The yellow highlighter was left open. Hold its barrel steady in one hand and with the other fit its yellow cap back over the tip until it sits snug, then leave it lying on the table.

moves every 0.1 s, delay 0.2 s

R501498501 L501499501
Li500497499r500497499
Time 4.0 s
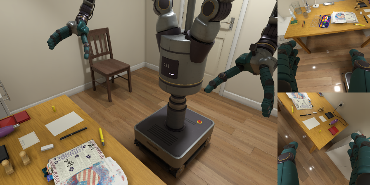C531 R381588537476561425408461498202t500381732i537616735m500616735r463616735e462442619 L600601404442562447439509579201t500620732i537383734m500383734r463383734e657436463

Li500483493r500483493
Li500472487r500472487
Li500464478r500464478
Li500474482r500474482
Li500481485r500481485
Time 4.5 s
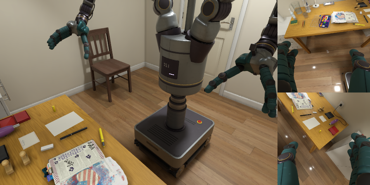C531 R381588537476561425408461498202t500381732i537616735m500616735r463616735e463442619 L600601404442562447439509579201t500620732i537360725m500383734r463360725e657436463

hold
hold
hold
Ri500504499r500504499
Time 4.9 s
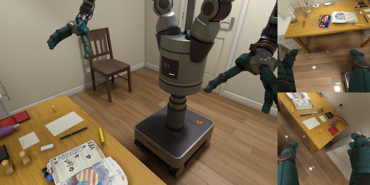C531 R381588537476561425408461498202t500381732i537616735m500616735r463616735e463442619 L600601404442562447439509579201t500620732i537337707m500383734r463337707e657436463

Ri500517493r500517493
Ri500527487r500527487
Ri500531483r500531483
Ri500522486r500522486
Ri500519485r500519485
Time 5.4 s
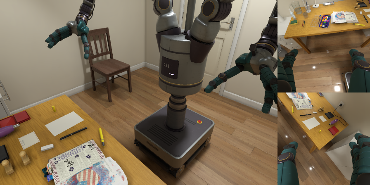C531 R381588537476561425408461498202t500381732i537633728m500616735r463633728e463442619 L600601404442562447439509579201t500619732i537336706m500383734r463336706e657436463

Ri500513489r500513489
hold
Rt500501500 Lm500501500
R500499497500501500500t500506500m500494500 L495498501499502499500t500494500m500506500
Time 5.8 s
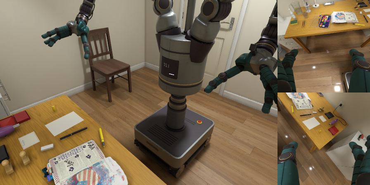C531 R381588537476561425408461498202t500380732i537661709m500616735r463661709e463442619 L600601404442562447439509579201t500619732i537336706m500383734r463336706e657436463

R499499493500504499500t500511500m500489500 L487498501499506497500t500488500m500512500
R498501486500506497500t500511500m500489500 L475500501498510494500t500489500m500512500
R496503480500508497500t500509499m500489499 L464501501498513492500t500491500m500511500
R495506476500509497500t500507499m500489499 L455503503498514491500t500493500m500511500
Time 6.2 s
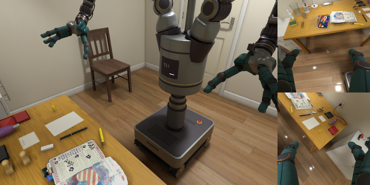C531 R381588535475561425408462500194t500387732i537664707m500609735r463664707e462442618 L597601405441562449442511581194t500613732i537336706m500391735r463336706e656436463

R495508475500510497500t500506500m500489500 L451504503497514491500t500494500m500511500
R496509475500510497500t500507500m500488500 L451505504497514491500t500494499m500511500
R496510476501510497500t500508500m500487500 L451505504497514491500t500493499m500511500
R495510477501509497500t500508500m500488500 L451506504497515492500t500492500m500511500
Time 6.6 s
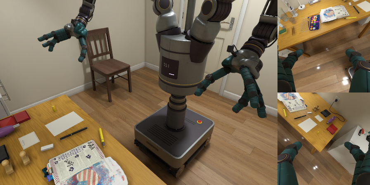C531 R378591525469563428406467512169t500397732i537664707m500595734r463664707e460443614 L579603405439568459462520590168t500602733i537336706m500406735r463336706e650435459

R496512476500509497500t500508500m500488500 L451507504497515492500t500491500m500511500
R495513476500509497500t500508499m500488500 L450508503498514491500t500491500m500512500
R495513477501510497500t500509500m500488500 L450509503497514491500t500491500m500512500
R495513478501510497500t500510500m500488500 L451509504497514491500t500491500m500512500
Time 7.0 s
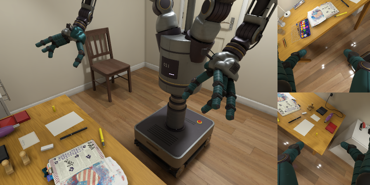C531 R375597515463565433407473525144t500407732i537664707m500579734r463664707e457446608 L558607407440574469486528595146t500594732i537336706m500420735r463336706e642437453

R496514478500509497500t500510500m500488500 L452509504497514492500t500491500m500512500
R495514479500510498500t500510500m500488500 L451510504497514492500t500490500m500512500e462511482
R496515478501510498500t500511500m500488500 L452511503496514491500t500490500m500512500e459512483
R496515478501510497500t500511500m500488500 L452511503496514491500t500489500m500512500e451510486
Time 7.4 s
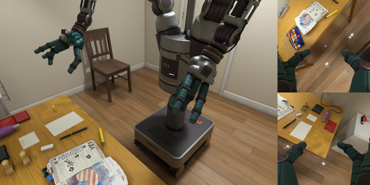C531 R373603504458567439410478538118t500417732i537664707m500564734r463664707e453449596 L536612408445581479510531594120t500583732i537336706m500435735r463336706e627440445

R495515479501510497500t500510500m500488500 L451511504497514492500t500490500m500512494e443509490
R495516479501509497500t500511500m500488500e501510449 L452512504497514492500t500490500m500512486e438509495
R495516480501509498500t500512500m500488500e505511444 L453512503496514492500t500489499m500511480e435508501
R495516480501510498500t500512500m500488500e508512442 L453513503495513492500t500488500m500511483e432509506
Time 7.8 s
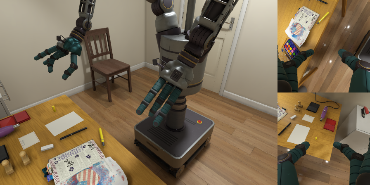C531 R371611495454570445415483550091t500430732i537664707m500549735r463664707e451452580 L515619409452587488535532588092t500571732i537336706m500451733r463336706e609445438

R495516481501510498500t500512500m500488500e510513441 L453514504495513492500t500488500m500511490e430511509
R495517480501510498500t500512500m500488500e512516440 L453515504495514491500t500488497m500510497e430514511
R495518481501511498500t500512500m500495500e513518442 L452516503495514491500t500488489m500506499e432518512
R496520482501511498500t500512500m500496500e516521442 L453518503495514491500t500489484m500505500e435522513
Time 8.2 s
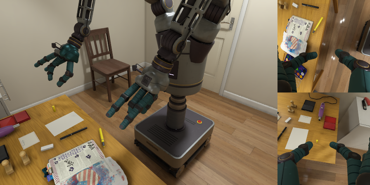C531 R368619486451572451421487561062t500443732i537664707m500534735r463664707e454457561 L495626411460592494557530577063t500558732i537336706m500467711r463336706e585450437

R496520483501510498500t500513500e519523441 L453519503495514492500t500489481m500504500e439526513
R496520483501510498500t500513500e521526441 L454520503495513492500t500489486
R496520483501510498500t500513500e521528444 L455522503495513493500t500491492
R497521485502510498500t500503499i500499501m500495499r500499501e521530448 L457525503494514493500t500493498
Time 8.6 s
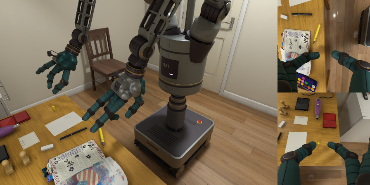C531 R366629478449575459430492571041t500458732i537664707m500527735r463664707e458464541 L475634412472596498576523561039t500542716i537336706m500474711r463336706e560460440

R497522487501510499500t500509496i500493506m500483494r500493506e519532453 L459528502494514493500t500495500
R498522491501509499500t500504500i500501500m500501500r500501500e516531460 L464528502495512494500t500496501
R499519495501507499500t500508499i500498502m500494498r500498502e513528468 L474526501496509496500t500498501
R500513497t500498502i500504497m500509503r500504497e510523476 L486522500496505499500t500497499i500503503m500505498r500503503
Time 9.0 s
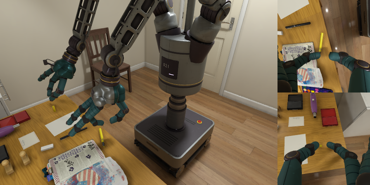C531 R364639472448578466441495580023t500468731i537662708m500520733r463662708e465474523 L456646414485599499590514541028t500532707i537336706m500476711r463336706e540476444

R501508500t500499501 L495516500t500498500i500500501m500501500r500500501
R501503500 L499508499t500498499i500501501m500503499r500501501
Lt500498501i500499499m500498501r500499499
Lt500498500
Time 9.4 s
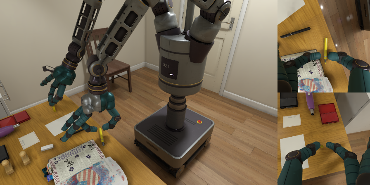C531 R364646470447580470445495584023t500472731i537664707m500523734r463664707e468481515 L448656414490599498594510532022t500529708i537337707m500478710r463337708e530488446

hold
hold
R501498501500501500500
hold
